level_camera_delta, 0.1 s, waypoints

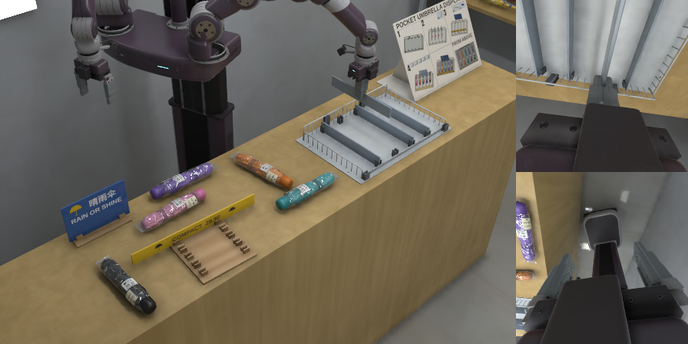R -503 1068 1685, 0 100 0, -88 0 48, 94. L 335 1164 1834, -1 100 1, -77 1 -64, 4. Base. Camera 2277, 0 63 77, 100 1 0

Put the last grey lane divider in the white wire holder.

R502500500 L525522468500500499496 B499501500
